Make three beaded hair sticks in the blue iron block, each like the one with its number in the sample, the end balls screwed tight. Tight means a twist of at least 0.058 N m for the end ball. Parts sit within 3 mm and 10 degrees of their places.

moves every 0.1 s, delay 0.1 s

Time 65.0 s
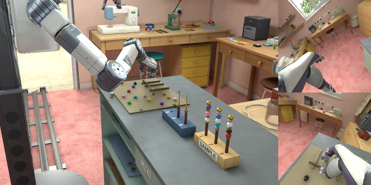C522 R511627639487594533593500537022t515528625i524565625m506565625r490540566l479539559e476594533 L458549723500600500422500437096t515512623i521394624m504394625r487393622l472396602e368537732

hold
hold
hold
hold
R500505500
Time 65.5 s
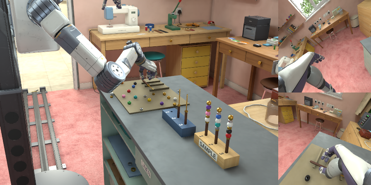C522 R511631640487593534593500537022t515528625i524565625m506565625r490540566l479539559e475595533 L458549723500600500422500437096t515512623i521394624m504394625r487393622l472396602e368537732

R499509500
R499513500
R499514500
R500514499
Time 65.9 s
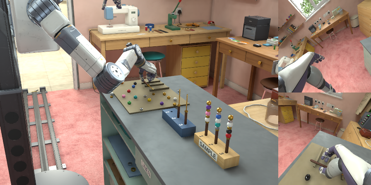C522 R510635640487593534593500537022t515528625i524565625m506565625r490540566l479539559e474596533 L458549723500600500422500437096t515512623i521394624m504394625r487393622l472396602e368537732

R500512500
R500507500
hold
hold
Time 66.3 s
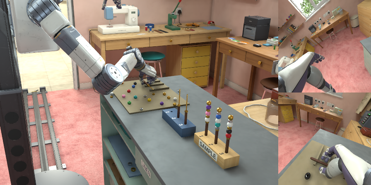C522 R510639640487593534593500537022t515528625i524565625m506565625r490540566l479539559e473597533 L458549723500600500422500437096t515512623i521394624m504394625r487393622l472396602e368537732

Rt500507499i500495500m500496500
hold
Rt500506500i500494500m500496500
Rt500504500i500494500m500495500
Rt500503500i500494500
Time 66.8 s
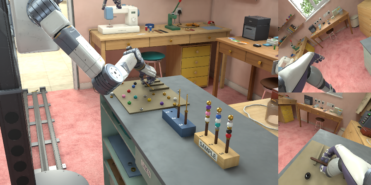C522 R510639640487593534593500537011t515534624i524560626m506561625r490540566l479539559e473597533 L458549723500600500422500437096t515512623i521394624m504394625r487393622l472396602e368537732

Rt500504500i500494500m500495500
Rt500504500i500494500m500495500
Rt500499500i499499499m500495500
Rt500505498i499497498m500499499
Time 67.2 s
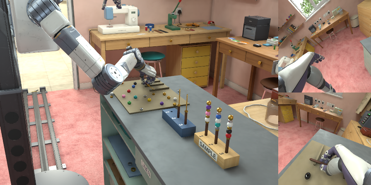C522 R510639640487593534593500537004t515536625i525555626m506556626r490540566l479539559e473597533 L458549723500600500422500437096t515512623i521394624m504394625r487393622l472396602e368537732

Rt500507497i499497498r500500497l500500498
Rt500509498m500499499
Rr500500497l501500497
Rt501506499m500497499r500500497
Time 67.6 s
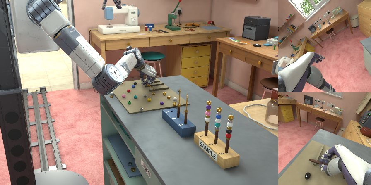C522 R510639640487593534593500537003t515537624i524555625m506557625r490540564l479539558e473597533 L458549723500600500422500437096t515512623i521394624m504394625r487393622l472396602e368537732

hold
Rt501506498i499496499r500501498l500501498
hold
R500498500
R500493500
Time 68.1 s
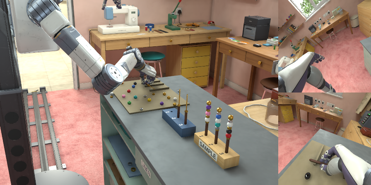C522 R510639640487593534593500537003t515537625i524554626m506557626r490541560l479540555e473597533 L458549723500600500422500437096t515512623i521394624m504394625r487393622l472396602e368537732

R500483500
R500472500
R501462496498500499500e514487497
R503456489495500498500e518481496
